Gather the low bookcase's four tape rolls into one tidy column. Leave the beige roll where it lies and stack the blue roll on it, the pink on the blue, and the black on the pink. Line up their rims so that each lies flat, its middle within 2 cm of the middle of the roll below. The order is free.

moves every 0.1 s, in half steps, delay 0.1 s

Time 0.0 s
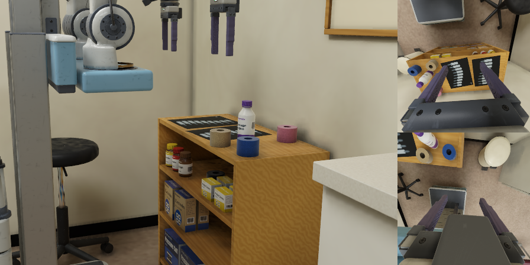C512 R514515580500600500538500408080e453416561 L474518686500600500462500592080e421417652

hold
R504512507
R513532518500498500500
R521558534500496500500
R531582547500494500500
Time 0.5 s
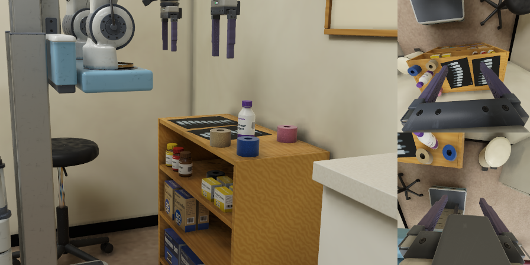C512 R515518582500600500539500408080e455416562 L474518686500600500462500592080e421417652

R536596555500494500500
R541604560500492500500
R542606561502492499500
R542608561502492499500
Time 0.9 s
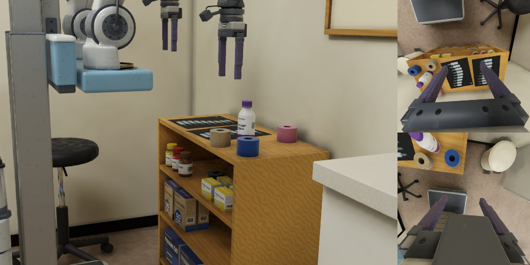C512 R521533591499600499542500409080e469420568 L474518686500600500462500592080e421417652

R540608562502494499500
R540608562502492499500
R542606561
R542606561502492499500
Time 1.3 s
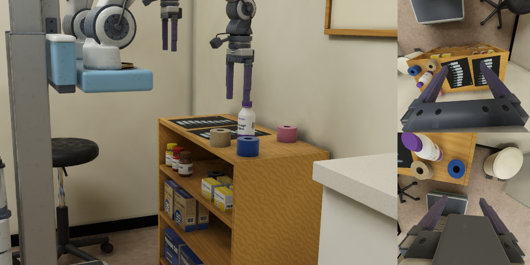C512 R528551601499600500546500411080e485429578 L474518686500600500462500592080e421417652

R540602558
R535594554499494498500
R530578545499494498500
R523562537
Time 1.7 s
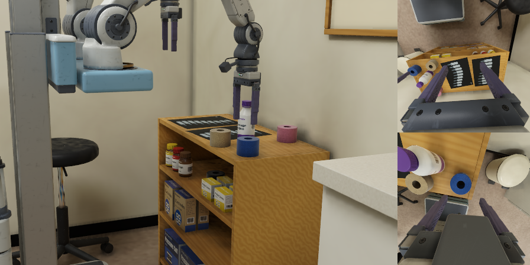C512 R534567610499600500549500413080e497442588 L474518686500600500462500592080e421417652

R517542527502496499500
R511524515
hold
hold
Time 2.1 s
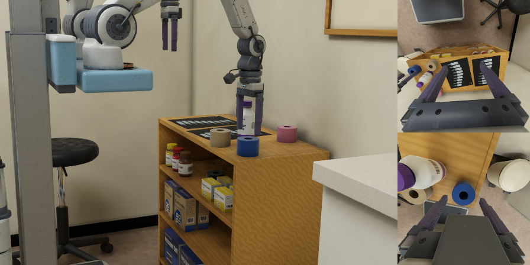C512 R537574614500600500551500414080e502449593 L474518686500600500462500592080e421417652

hold
hold
R500520500
R500540500
R498558501
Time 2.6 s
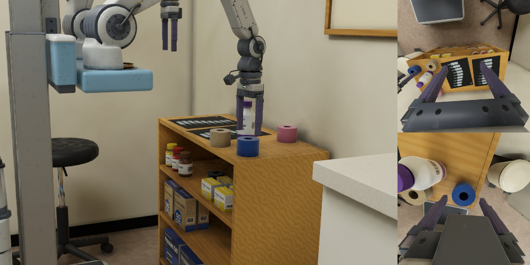C512 R537576614500600500551500414080e502450593 L474518686500600500462500592080e421417652

R500562500
R500556500
R500546500
R500530500
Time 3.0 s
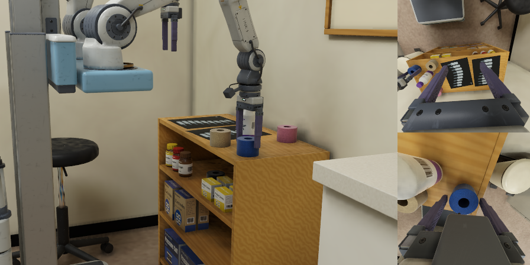C512 R537585614500600500551500414080e506457595 L474518686500600500462500592080e421417652

hold
hold
hold
hold
R500500500500500500460
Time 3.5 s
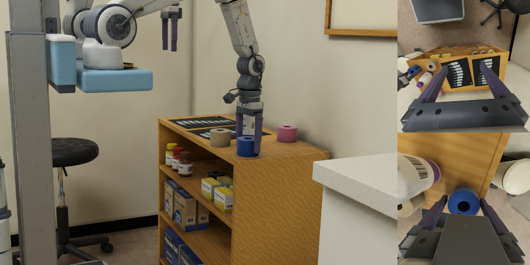C512 R537588614500600500551500414080e507460596 L474518686500600500462500592080e421417652

R500500500500500500460
R500500500500500500460
R500500500500500500490
R500500500500500500490
R500500500500500500490
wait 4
R485480506
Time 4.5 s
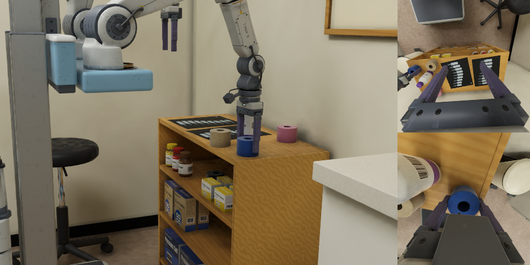C512 R537588614500600500551500414067e507460596 L474518686500600500462500592080e421417652

R470458512500502500500
R448432525
R430420535500504500500
R419422548498504501500
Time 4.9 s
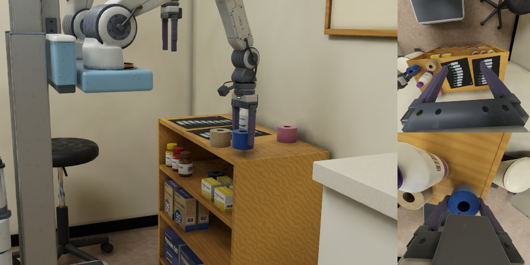C512 R532581617500600500550500414067e504455597 L474518686500600500462500592080e421417652

R417434561498504501500
R427454574499506503500
R441474582
R463490585501506502500
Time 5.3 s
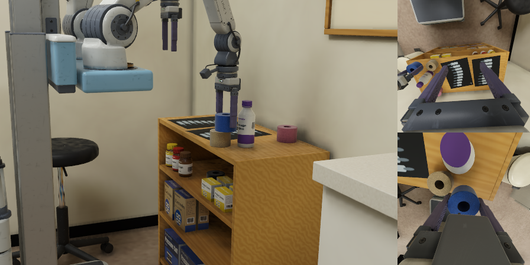C512 R520571627500600499548499412067e492445600 L474518686500600500462500592080e421417652

R484500585
R497506573502504499500
R506506559502504499500
R506506536
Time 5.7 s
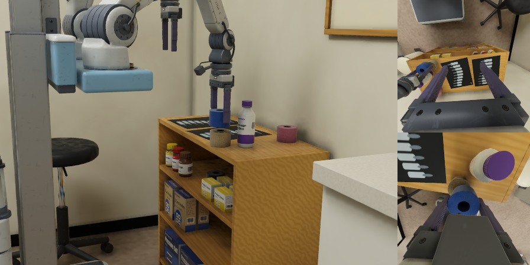C512 R517571640500600500546500411067e488447607 L474518686500600500462500592080e421417652

hold
hold
hold
hold
R500508500
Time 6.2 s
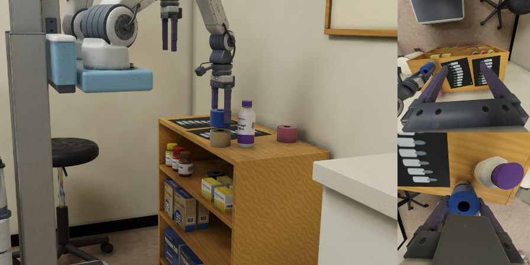C512 R517572643500600500545500411067e488449609 L474518686500600500462500592080e421417652

R501516502
R501522502
R501522502
hold
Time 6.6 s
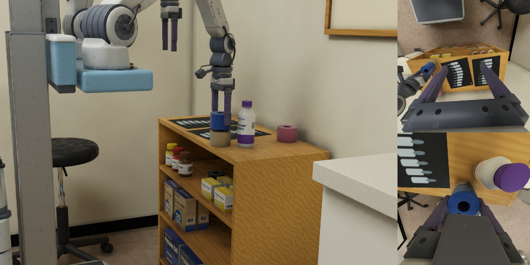C512 R518574643500600500545500411067e489451610 L474518686500600500462500592080e421417652

R500508500
hold
hold
R500500500500500500514
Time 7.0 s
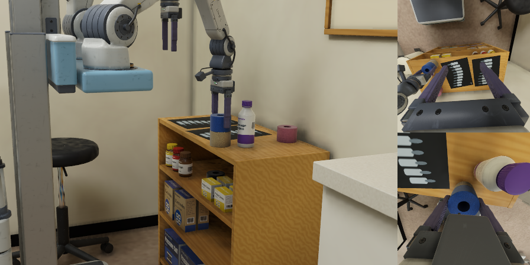C512 R518576643500600500545500411067e490452611 L474518686500600500462500592080e421417652

hold
hold
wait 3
R500474500
R500448500
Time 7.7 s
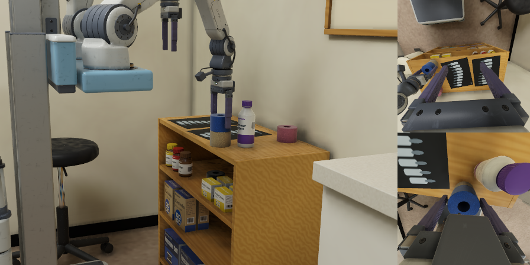C512 R518576643500600500545500411080e490452611 L474518686500600500462500592080e421417652

R503422498
R506412494500502500500
R521410484502504496500
R537414477503508494500
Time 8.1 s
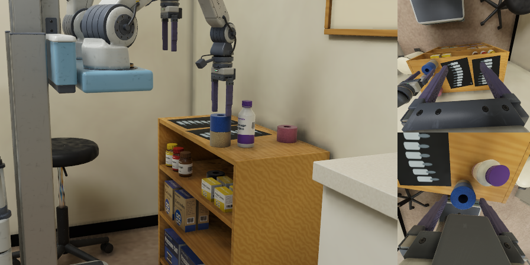C512 R518564643500600500544500410080e487446607 L474518686500600500462500592080e421417652

R560426473505512488500
R579440478504514486500
R595460493506514485500
R606480509506512483500
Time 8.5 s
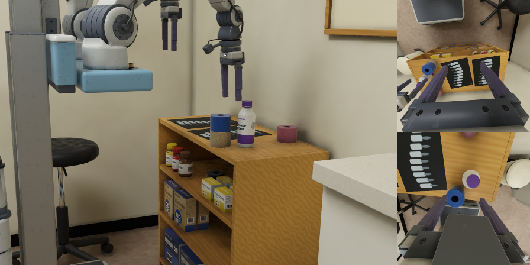C512 R528552639506600503539500408080e485439600 L474518686500600500462500592080e421417652

R612506528506512483500
R616526543506512483500
R610548553506510483500
R602562559506510483500
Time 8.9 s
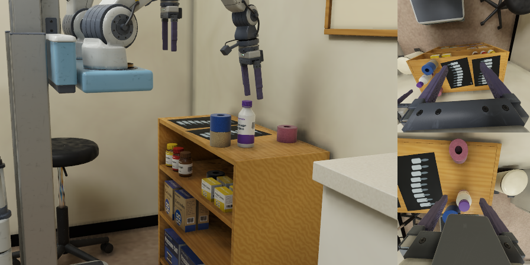C512 R546553643516599505532500405080e491444600 L474518686500600500462500592080e421417652

R594574561505508484500
R588580563506508485500
R579578559504506486500
R570572555505504488500
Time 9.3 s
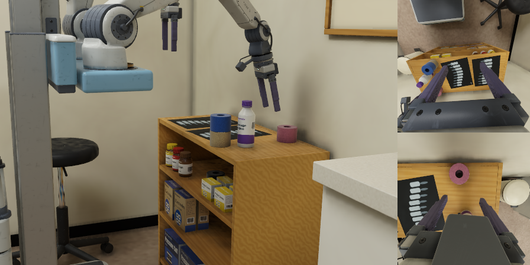C512 R562564653524597507528500404080e499460607 L474518686500600500462500592080e421417652

R558558545503504489500
R545546534
R526530522502502495500
R513516511
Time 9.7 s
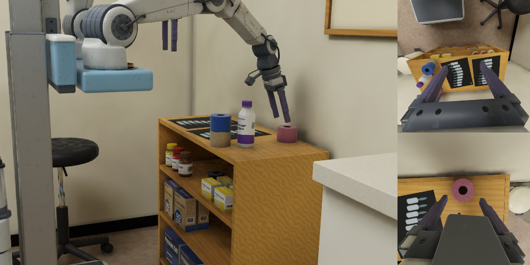C512 R571574660529596507526500403080e504477612 L474518686500600500462500592080e421417652

hold
hold
hold
hold
R505518502
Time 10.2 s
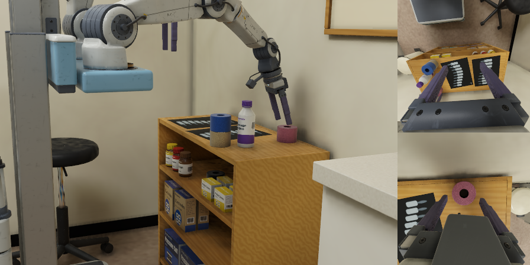C512 R572575660530595508525500403080e505480612 L474518686500600500462500592080e421417652

R511536503
R516556505
R519560505
R516554505
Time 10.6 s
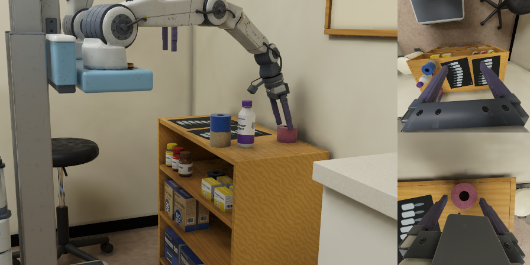C512 R574581661530595508525500403080e506485613 L474518686500600500462500592080e421417652

R514546504
R510528501
hold
hold
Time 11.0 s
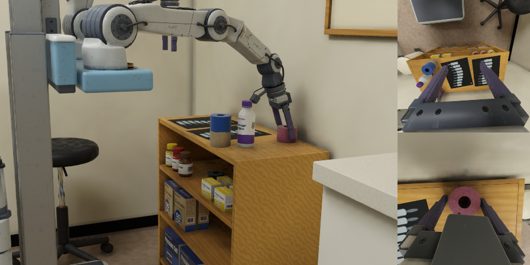C512 R576588662530595507525500403080e507496613 L474518686500600500462500592080e421417652

R501500502
hold
hold
hold
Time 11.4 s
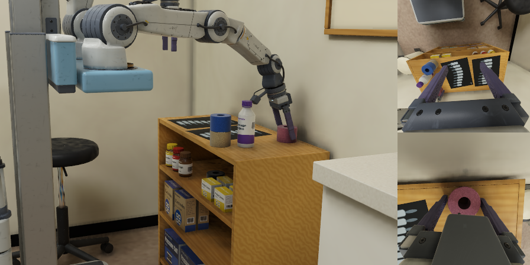C512 R576588662530595508525500403080e507497613 L474518686500600500462500592080e421417652

R500500500500500500460
R499500498500500500460
R499500498500500500460
R500500500500500500490
R500500500500500500490
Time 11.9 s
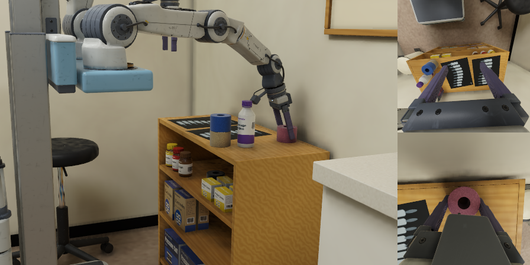C512 R576588662530595508525500403067e507497613 L474518686500600500462500592080e421417652

R500500500500500500490
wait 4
R486480503
R469458506
R445432513500502500500
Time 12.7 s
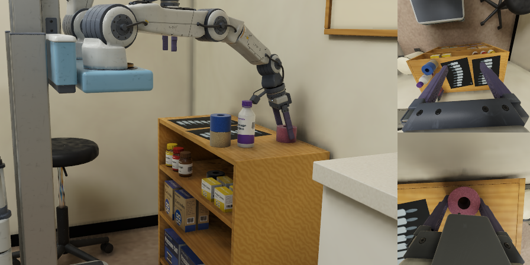C512 R575587662530595508525500403067e507496613 L474518686500600500462500592080e421417652

R425420513
R408418515
R395422513499504503500
R388430513
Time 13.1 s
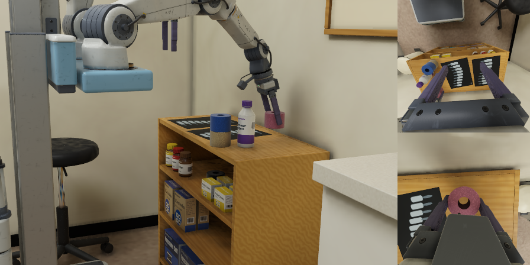C512 R563575664530595508524500403067e501478615 L474518686500600500462500592080e421417652

R383436509499504503500
R381442501
R379448493499504503500
R381454476
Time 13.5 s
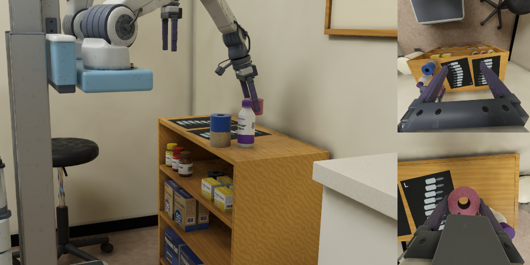C512 R544564666530595507522500403067e491460616 L474518686500600500462500592080e421417652

R385462459498504501500
R397472439498504501500
R412484426500504500500
R435494417500504500500
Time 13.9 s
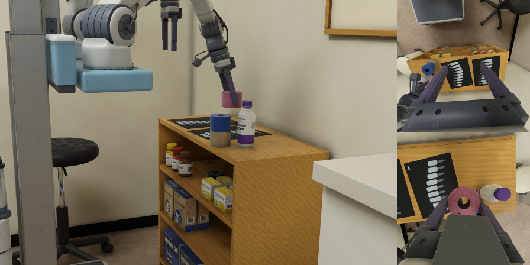C512 R526558659529595506520500402067e480447613 L474518686500600500462500592080e421417652

R454502418
R473506428
R486506443500502500500
R494504464
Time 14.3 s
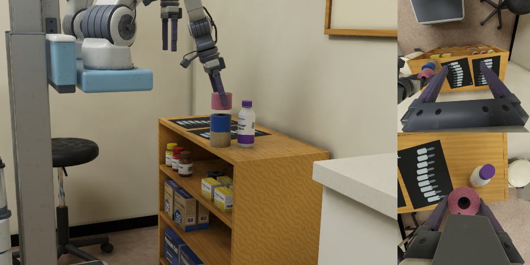C512 R519558647530595506519500402067e476439607 L474518686500600500462500592080e421417652

hold
R499500494
hold
hold
hold
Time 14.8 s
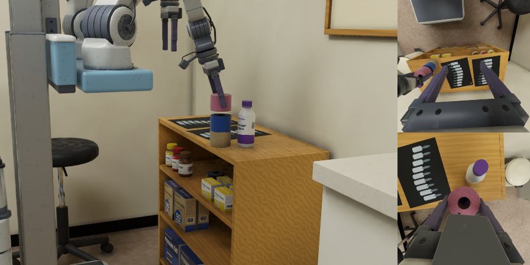C512 R518559643530595506518500402067e476437605 L474518686500600500462500592080e421417652

R502508499
R502518499
R502524499
R501522502
R501514502
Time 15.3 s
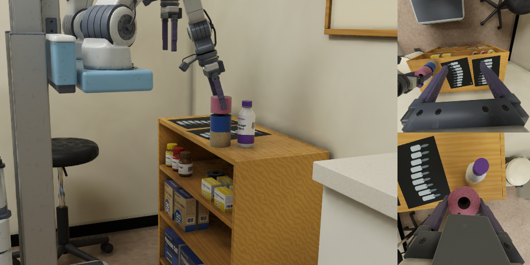C512 R518561643530595506518500402067e477439606 L474518686500600500462500592080e421417652

R500508500
hold
hold
hold
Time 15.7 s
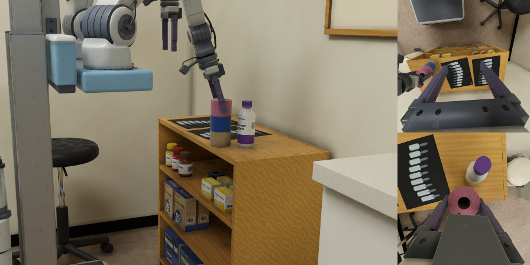C512 R519563643530595506518500402067e478440607 L474518686500600500462500592080e421417652

R500500500500500500514
hold
hold
hold
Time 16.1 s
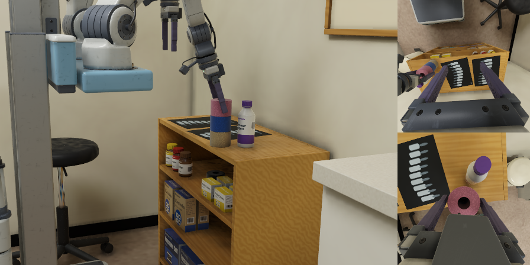C512 R518563643530595506518500402080e478440607 L474518686500600500462500592080e421417652

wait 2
R492476498 L485518490487488505500
R485452497 L467540478472476511500
R478436494 L451560461455460518500
R478432489 L443568447444450523500
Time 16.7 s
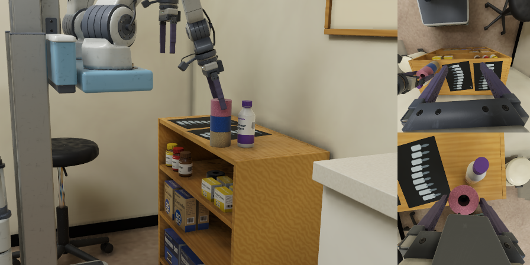C512 R517559643530595506518500402080e476438606 L471522684497600491455506589080e423417653

R482432471499500503500 L447564438438442524500
R483430450498500505500 L455556433434438521500
R487430420498500508500 L468544435433436520500
R489432398497500511500 L480534436433434515500
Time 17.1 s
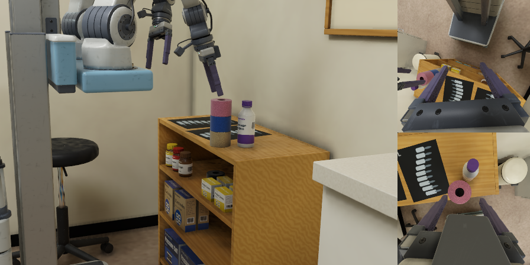C512 R514547638529596506518500402080e471430598 L462532675493590457428525564080e430421664

R493438382496500514500 L494522444433432512500
R497444373495500516500 L505512451434432510500
R500454369495500516500 L516504463436432509500
R503460367495500516500 L523500476437430506500
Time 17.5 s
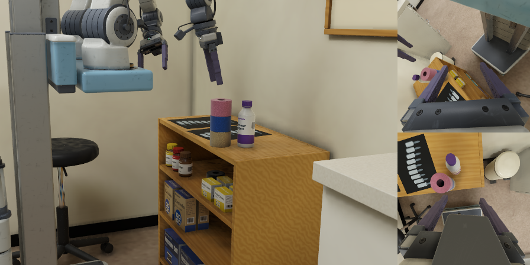C512 R513537619522598504518500402080e466422582 L461536665509567426409535521080e434428680

R507470365496500514500 L532496491437428503500
R510478363496500514500 L535494505438426500500
R512490362496500514500 L540492521442426498500
R514496361496500514500 L540492537443424497500
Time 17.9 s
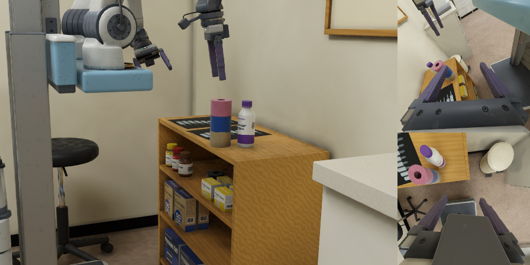C512 R514533597513599503518501402080e461418569 L466535664540539417410532471080e433438696

R516500362496500514500 L537496553445422497500
R516502362495500512500 L530500566447422496500
R517500371495500512500 L522504575451426495500
R515498381495500512500 L513508575457432497500
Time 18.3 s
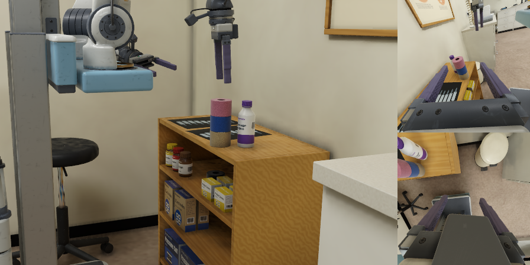C512 R516532575506600502518501402080e461417563 L472534672574515434432517428080e425450709

R513496401496500509500 L506510568466442496500
R509494422495500507500 L502510556473454497500
R505496451 L499506535485472497500
L499504519493486499500
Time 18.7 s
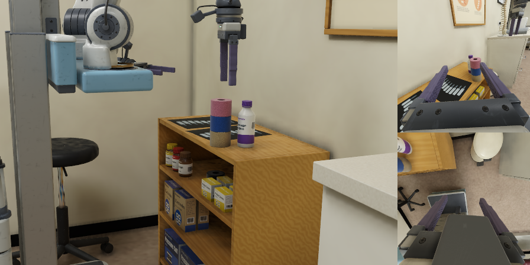C512 R518532560501600501518501402080e464417559 L473536683591503459459502409080e417460717

R501500490
hold
hold
hold
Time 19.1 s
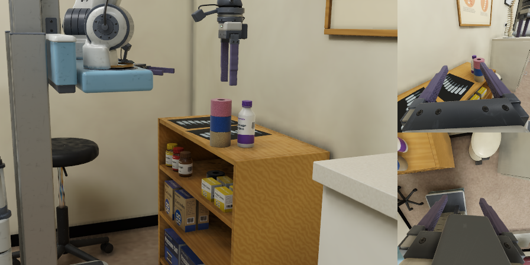C512 R518531558500600500518500402080e464418558 L473536684593502462462500407080e415462718

hold
R500506500 L500506500
R500512500e500514500 L500512500e500514500
R500522500e500524500 L500522500e500524500
R500530500e497534499 L500530500e499532498
R500538500e498542501 L500538500e499538498
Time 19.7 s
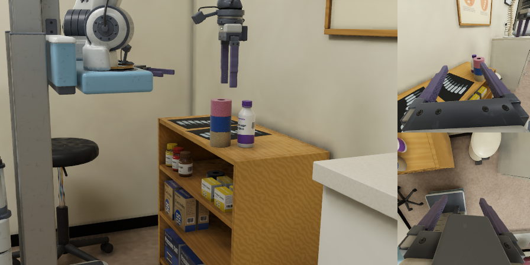C512 R518533558500600500518500402080e464419558 L473538684593502462462500407080e415464718

R500546500e500548500 L500546500e500548500
R500556500e503554501 L500554500e501556502
R500562500e507556501 L500562500e500564504
R500564500e509556500 L500564500e500566504
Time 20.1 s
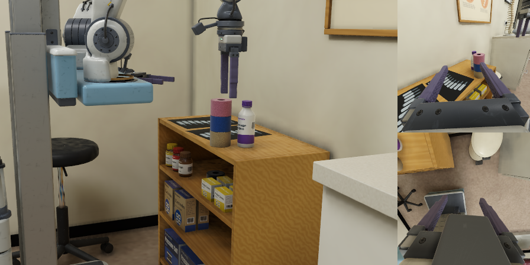C512 R518540558500600500518500402080e464426558 L473545684593502462462500407080e415471718

R500562500e507556501 L500562500e500564504
R500556500e503554501 L500556500e501558502
R500554500e500554500 L500554500e500554500
R500552500e500554500 L500554500e500554500
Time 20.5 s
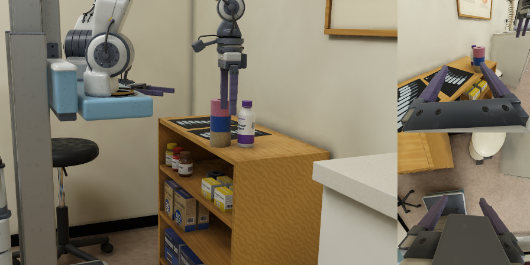C512 R518551558500600500518500402080e465435558 L473555684593502462462500407080e415481719

R500554500e500554500 L499554498e500556500
R500552500e500554500 L499552498e500554500
R500552500e500554500 L500550500e499552498
R500554500e500554500 L500552500e500554500
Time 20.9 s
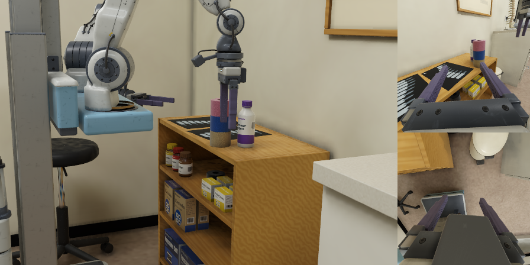C512 R518559558500600500518500402080e465444558 L473564684593502462462500407080e415490719

R500552500e500554500 L500552500e500554500
R500552500e500554500 L500552500e500554500
R500552500e500554500 L500552500e500552500
R500552500e500554500 L500552500e500552500
